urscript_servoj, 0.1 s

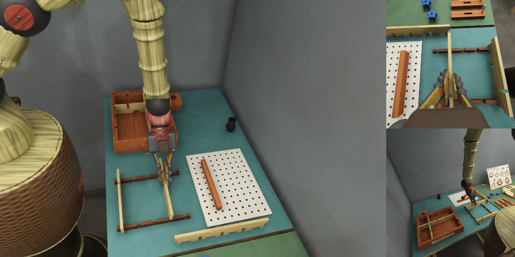R joints -15 41 14 119 111 -26 -13, 476 6 942, 5 -41 -91, -99 -12 0, 8. Torso joints 410. Base. Camera 432 -581 1743, 15 72 -68, 99 -14 8
servoj([-0.2695, 0.7176, 0.2424, 2.0719, 1.9301, -0.4506, -0.2265])
rq_move(239)
set_torso([0.410])
set_base([0.000, 0.000, 0.0000])

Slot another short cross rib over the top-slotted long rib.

servoj([-0.3011, 0.6467, 0.1794, 2.1405, 2.0636, -0.4829, -0.3656])
rq_move(255)
set_base([0.000, 0.000, 0.0004])
